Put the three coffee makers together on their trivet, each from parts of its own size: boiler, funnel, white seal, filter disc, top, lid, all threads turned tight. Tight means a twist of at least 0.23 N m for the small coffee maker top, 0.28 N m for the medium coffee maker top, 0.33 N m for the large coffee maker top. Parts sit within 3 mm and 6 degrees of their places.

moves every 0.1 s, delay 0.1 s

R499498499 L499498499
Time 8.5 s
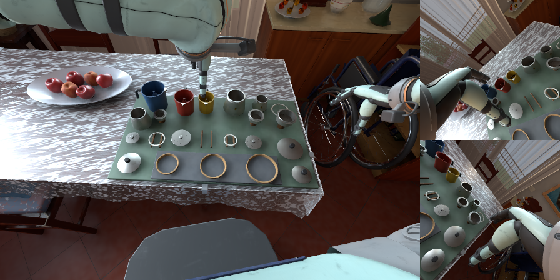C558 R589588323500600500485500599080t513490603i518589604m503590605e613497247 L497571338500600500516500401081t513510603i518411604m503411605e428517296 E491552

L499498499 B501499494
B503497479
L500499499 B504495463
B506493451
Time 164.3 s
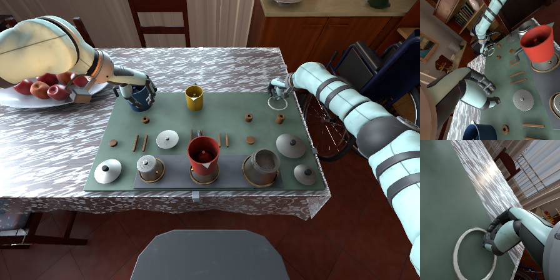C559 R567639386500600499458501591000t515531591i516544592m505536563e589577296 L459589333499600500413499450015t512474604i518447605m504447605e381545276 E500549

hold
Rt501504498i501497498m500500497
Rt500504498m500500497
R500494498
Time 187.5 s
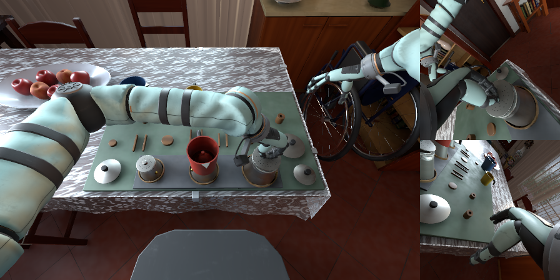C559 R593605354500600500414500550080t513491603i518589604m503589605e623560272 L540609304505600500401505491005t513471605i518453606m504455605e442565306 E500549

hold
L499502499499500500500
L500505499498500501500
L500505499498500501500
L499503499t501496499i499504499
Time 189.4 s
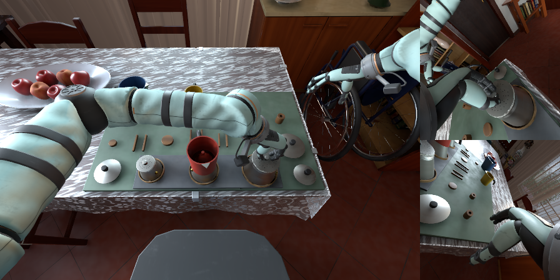C559 R593605354500600500414500551080t513491603i518589604m503589605e623560272 L541611304504600497401504490015t512475605i518447606m503447605e442566305 E500549

R462490506500503500500e492496512 L487465500493491492500t500507500i500492500m500492501
R450495508500504500500 L476461500490487489500t500513500i500487499m500487500
R444497509500505500500 L463471500488486488500t500516500i500484500m500486500
R443498509501505500500 L453484500488486487500t500518500i500483500m500484500
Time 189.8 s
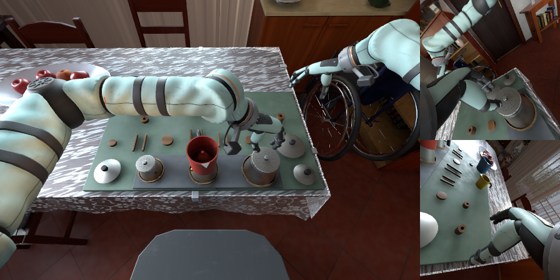C559 R578602357500600499416500554080t513491603i518589604m503589605e619558277 L536598304516598489404513477028t512481605i518440606m503440606e432562306 E500549

R444498509501505500500 L449494500488486487500t500519500i500483500m500482500
R445498509500505500500 L448499499487485488500t501519499i500482499m500481500
R445498509500505500500 L448500499487485488500t501514498m500485499
R444498509501505500500 L448501499488486487500i500492498
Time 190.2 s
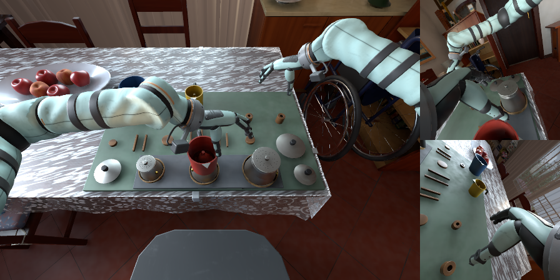C559 R551602362500600499421501561080t513491603i518589604m503589605e611559287 L513593304541588477417525450079t513507604i518415605m503416606e406568295 E500549

R445498509501505500500 L448501499488486487500
R445498509501505501500 L448501499487486488500
R445498509501504501500 L449501499487486488500
R445498509501504500500 L449501499488485487500
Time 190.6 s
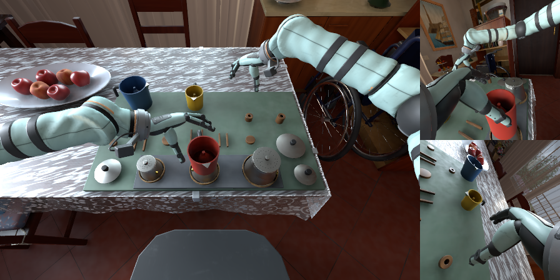C559 R527602367500600499426500567080t513491603i518589604m503589605e596560297 L491593304562574473435528429081t513511603i518410604m503410605e383569274 E500549

R446499510500505500500 L449502499488485487500
R446499510500505500500 L450502498488485487500
R446502509501505500500 L450502498488485487500
R449506508501505500500e445497506 L450502499488485487500
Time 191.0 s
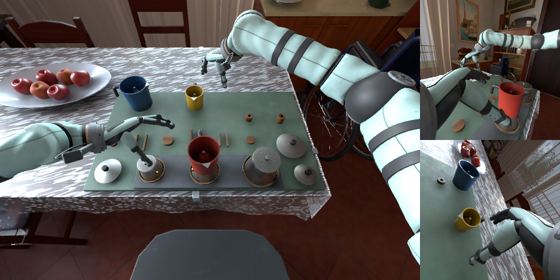C559 R506602371500600498430501571080t513491603i518589604m503589605e575559305 L472594304578558476455525414081t513511603i518410604m503410605e371565250 E500549

R462516506501505500500 L450503498488485487500e501525443
R477524504502504500500 L452507498488486487500e508532446
R490520502 L457519498489487489500e516538454
R499509500 L465533498491488491500e522542464
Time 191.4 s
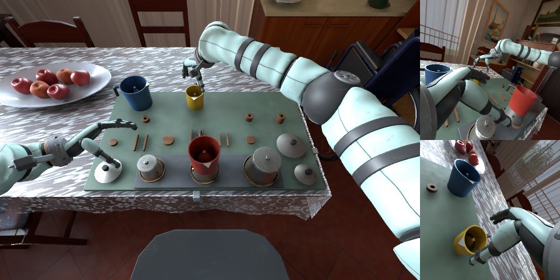C559 R488610375501600499435501576080t513491603i518589604m503589605e556560306 L449596304593536488482513402081t513511603i518410604m503410605e371575225 E500549

R502503499500500501500 L479545498492490492500e525542476
L491552498494493493500e525538487
L498549499495494495500
L501541499496495496500
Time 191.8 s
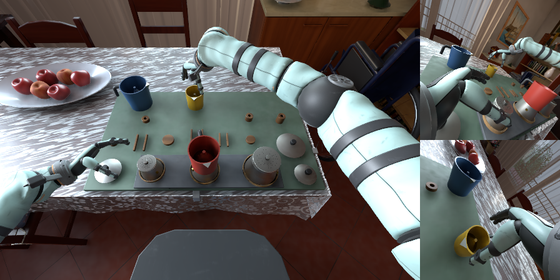C559 R487612375500600499435500576080t513491603i518589604m503589605e555562306 L440616304597523497496503400081t513511603i518410604m503410605e381592213 E500549

L501525498497497498500
L501509498
L501502499499499501500
hold
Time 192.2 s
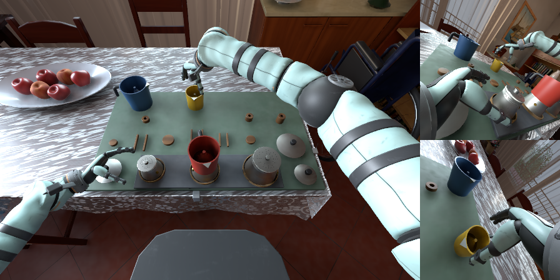C559 R487612375500600499435500576080t513491603i518589604m503589605e555562306 L441625304598520500500500400081t513511603i518410604m503410605e386599211 E500549

L500498499
hold
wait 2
R502498498 L502498499
R503497498 L503498499
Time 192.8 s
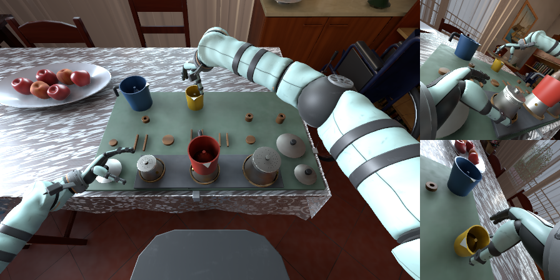C559 R487612375500600499435500576080t513491603i518589604m503589605e555562306 L440625304598521500500499400081t513511603i518410604m503410605e386599211 E500549

hold
hold
hold
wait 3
R502507499t500503501i500496501m500496500
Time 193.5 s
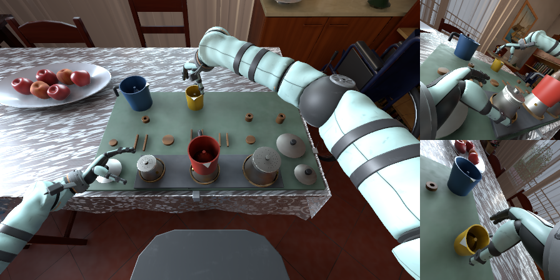C559 R488612375500600499435500576080t513491603i518589604m503589605e555562306 L441625304598521500500499400081t513511603i518410604m503410605e386599211 E500549

R502515499
R501520499t500503501
R501521499
R501514499
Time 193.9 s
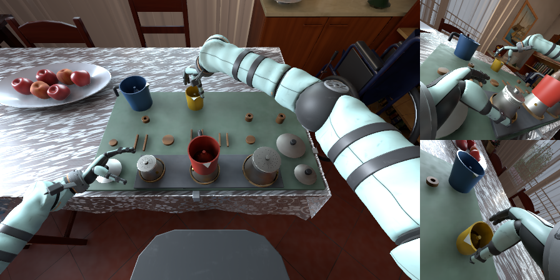C559 R488617375500600499435501576079t513493604i518585605m503585605e554565305 L441625304598521500500499400081t513511603i518410604m503410605e386599211 E500549

R501506498
R501501498
hold
hold
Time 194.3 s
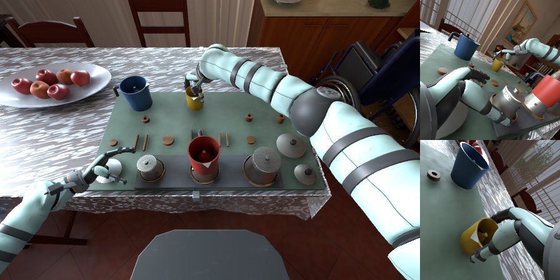C559 R488623375500600499435501576078t513494604i518585605m503585605e553567304 L441625304598521500500499400081t513511603i518410604m503410605e386599211 E500549

Rt500504500i500497500m500497500
Rt500509500i500492500m500491500
Rt500512500i500488500m500488500
Rt500506500i500496500m500497500
Rt500506500i500498500m500499500
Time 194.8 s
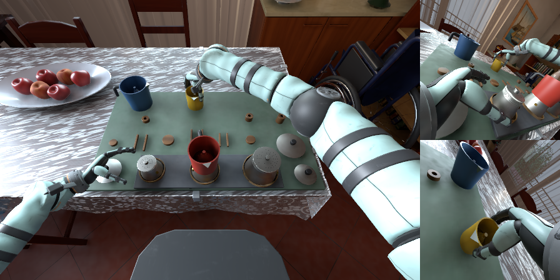C559 R488623375500600499435500576063t513502605i518577605m503577605e553567304 L441625304598521500500499400081t513511603i518410604m503410605e386599211 E500549

Rt500514501i499494501m500498500
Rt501520500i499488501m500494500
hold
Rt501519499i500486500m500492500
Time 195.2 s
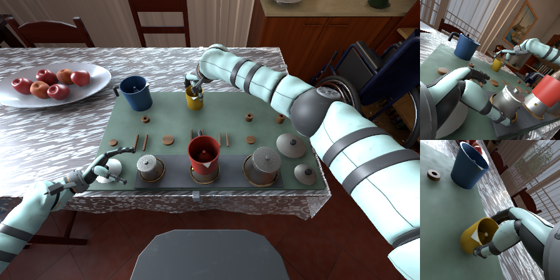C559 R488623375500600499435500576060t513504605i518577606m503577605e553567305 L441625304598521500500499400081t513511603i518410604m503410605e386599211 E500549

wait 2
R501492499t501528496i499481499m501490499 L508500499
R501485498t501532495i499479498m501489498 L516501499
R500476496500498499500 L520502500
R499468493500496499500 L522503499
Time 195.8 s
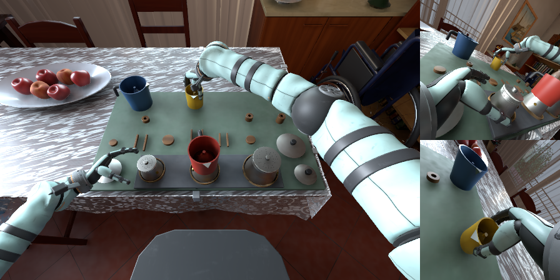C559 R488620375500600499435500576059t513504605i518576606m503576605e553566305 L444626304598521500500499400081t513511603i518410604m503410605e387600211 E500549

R494462485500495499500 L523503499
R490460475500493498500 L521502499t500497501i500502501m500503500
R485467465500493498500e510482503 L514501499t500495501i500507501m500505500
R482476458499493498500e507485502 L508500499i500506501
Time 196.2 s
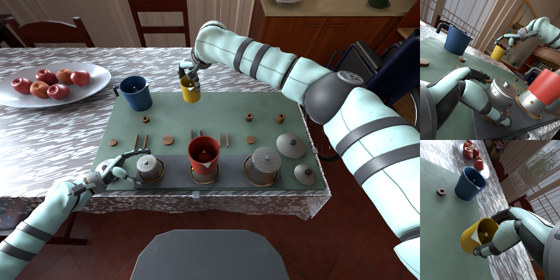C559 R486607371502600500431501572059t513504605i518576606m503576605e558559307 L452628304598521500500500400081t513511603i518410604m503410605e389603213 E500549

R480484454499493498500e503490501 Lt499496501i500502501m500506501
R479491452499493498500e499494501 Lt499497500i500502500m500501500
R479495451499493498500e495496501 Lt500490502i499507501m500503500
R479498451499492498500e492497500 Lt500497500i500502500
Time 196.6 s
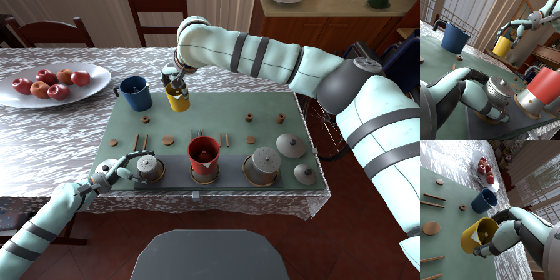C559 R477599353505600500424504565059t513504605i518576606m503576605e560554307 L455628304598521500500500400078t513506604i518414605m503416605e390604213 E500549

R478498451499492498500 Lt500494501i500503501m500503500
R478498451499493498500 Lt500485500i500509501m500506500
R478498451499493499500 Lt500502499i500500499m500501500
R479499452499493499500 Lt500506499i500497499m500499500
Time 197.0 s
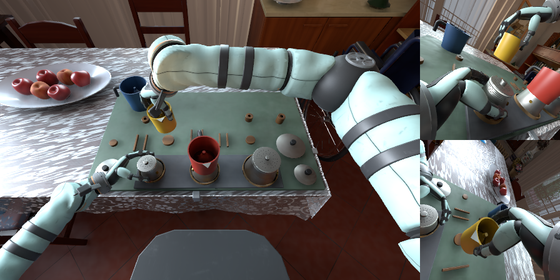C559 R468598332508600501417507556059t513504605i518576606m503576605e556552307 L455629304598521500500499400067t513499605i518420606m503419605e390604213 E500549

R480499453499493498500 Lt500510499
R482499457499493498500 Lt500504500
R486503466499495499500 Lt500501500
R491508477500496499500
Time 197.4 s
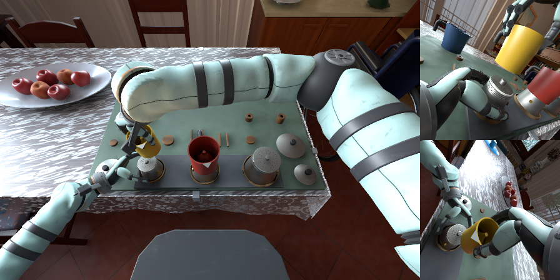C559 R457598310511599501411510545059t513504605i518576606m503576605e547550307 L455629305598521500500499400071t513503605i518419606m503419605e390604214 E500549

R496508489
R499504496
R501501499
hold
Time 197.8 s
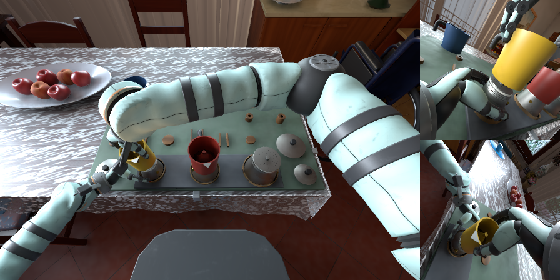C559 R454602304512599501410511542059t513504605i518576606m503576605e544552306 L455629305598521500500499400071t513502605i518419606m503419605e390604214 E500549

hold
hold
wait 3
R500501499
R500504499
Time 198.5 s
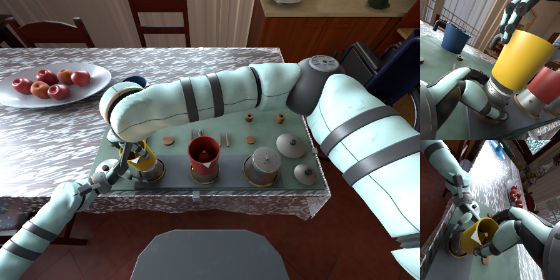C559 R454602304512599501410510542059t513504605i518576606m503576605e544552306 L455629305598521500500499400071t513502605i518419606m503419605e390604214 E500549

R500505499
R501505499
R502504498
R503502499
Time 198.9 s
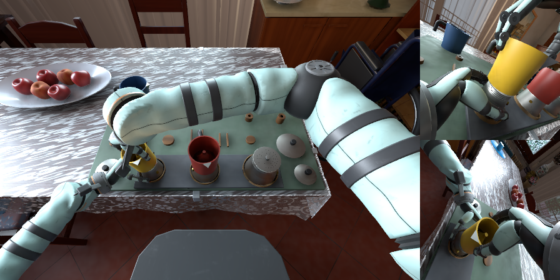C559 R454605304512599501410511542059t513504605i518576606m503576605e543554306 L455629305598521500500499400071t513502605i518419606m503419605e390604214 E500549

R503502499500500501500
R503503499500500503500t503532494m500489499
R504503500499500506500
R506502500498500507500
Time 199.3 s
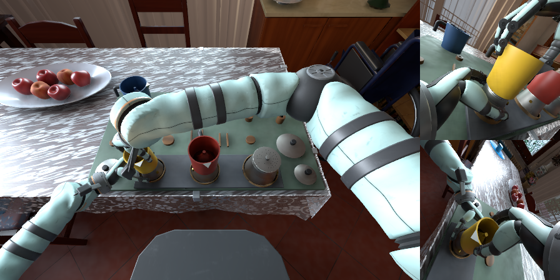C559 R455607304509600501410508542059t513504605i518576606m503576605e545556306 L455629305598521500500499400071t513502605i518419606m503419605e390604214 E500549

R506500500499500506500
R504500499499500505500
hold
R501499499
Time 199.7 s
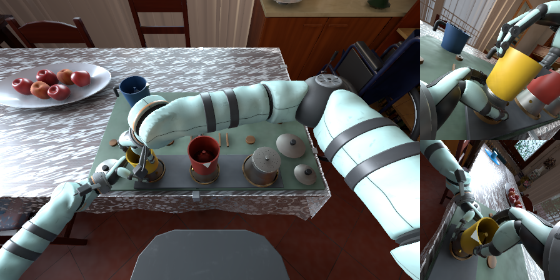C559 R456608304500600499409501542059t514504605i518576605m503576605e551561306 L455628305598521500500499400071t513502605i518419606m503419605e390604214 E500549

hold
hold
R501499500500513500500t501532495m501489499
R500499499500527500500
R500499499500540500500
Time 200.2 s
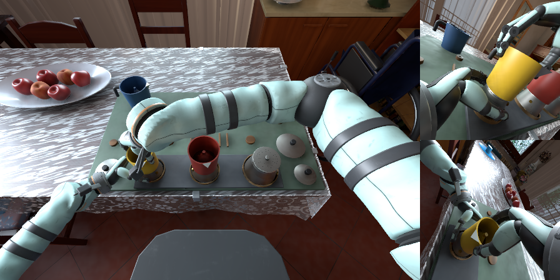C559 R456608304500600498416501554059t514504605i518576605m503576605e550561306 L455629305598521500500499400071t513502605i518419606m503419605e390604214 E500549

R500499499500548500500 Lt500498500i500502500m500503500
R500499499501543499500 Lt500492500i500508500m500509500
R500499499501533499500t501524498i499484500m501492500 Lt500489500i500511500m500512500
R501499500501519500500t501508500i499495500m500497500 Lt500490500i500511500m500512500
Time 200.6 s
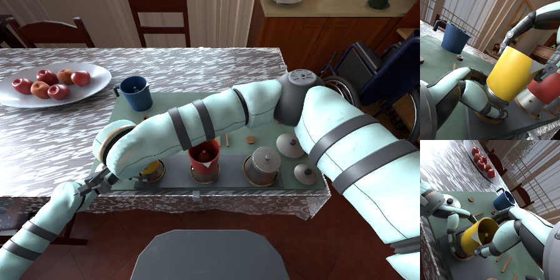C559 R456608304500600498464501593059t512504605i518575605m503576605e538557304 L455629305598521500500500400061t513498605i518424606m503425605e390604214 E500549

Rt501500500i500501500m500501500 Lt500501500m500501500
Rt501499500i500502500 Lt500490500m500504499
Rt501499500i500502500m500502500 Lt501476498i499511499m500507499
Rt501499500i500503500m500503500 Lt502467494i499517498m500511498
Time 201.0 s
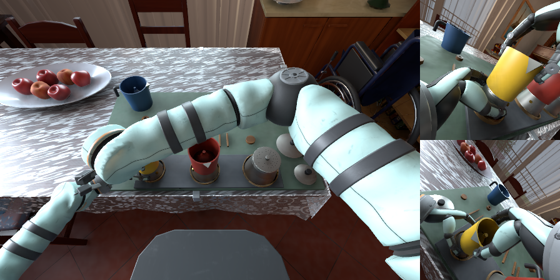C559 R456608305499600499474501597063t512501604i518577606m503577605e534555303 L455629305598521500500499400054t513495605i518430606m503427605e390604214 E500549

R501499498t501495500i500506500m500506500
Rt500493500 Lt502468494i500519497m500514498
Rt500496500i499502500m500503500
hold
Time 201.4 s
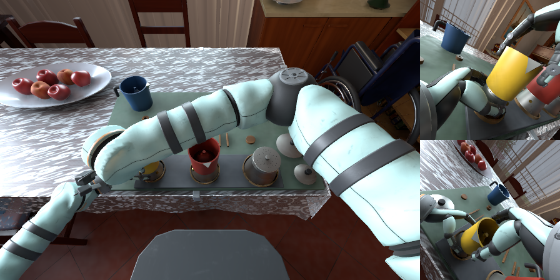C559 R456609304500600499474501597075t513495604i518583606m503583605e534555303 L455628305598521500500500400052t513494605i518430606m503427605e390604214 E500549

Rt500501500 Lt502468493
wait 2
R501487499t500497500i500503500m500503500
R500476500501498501500t500492498i500508498m500508499
R497472505506489504500t500487495i500513495m500513496
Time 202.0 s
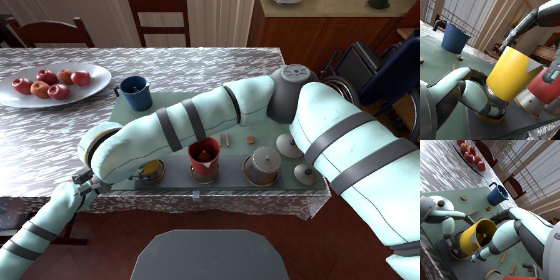C559 R456607304500600499474501597076t513495604i518584606m503583605e534554303 L455628305598521500500500400052t513493605i518430606m503427605e390604214 E500549

R493473512510480508500t500485492i500515491m501516492
R489481519512476510500t501484491i500516491m501515491
R485489524513475510500t499489493i500512492m500511493
R483495527513474510500t500494495i500507494
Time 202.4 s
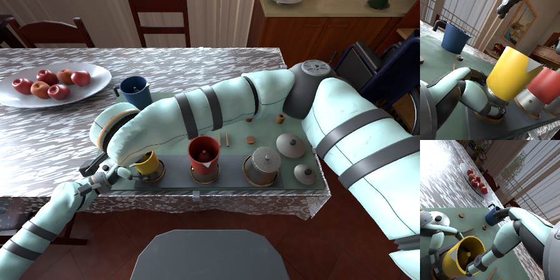C559 R451596311487598512447483583080t513476596i518602597m504602597e541554305 L455628305598521500500500400052t513493605i518430606m503427605e390604214 E500549

R483500528513474511500e520511503
R485506526513475511500m500501499
R488512522512477510500
R494519513508486507500
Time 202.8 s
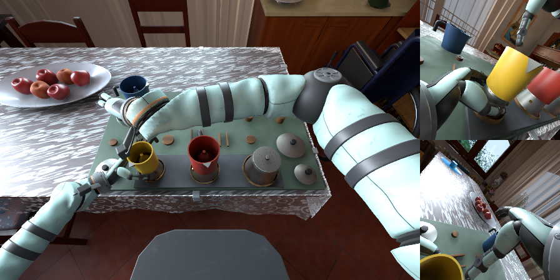C559 R444596322469593520427463557080t513472593i518606593m503606595e549558306 L455628304598521500500500400052t513493605i518430606m503427605e390604214 E500549

R500521504
R509514499
R517504496
R524500491
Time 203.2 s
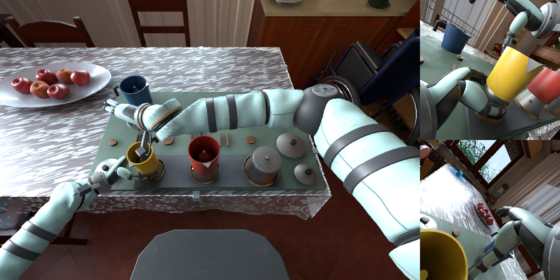C559 R443604325461589523423455545080t513472592i518606593m503607594e553566305 L455628304598521500500500400052t513493605i518430606m503427605e390604213 E500549

R527499484500499500500
R524499477e523504499
R518499471e515506498
R508499467e505510497
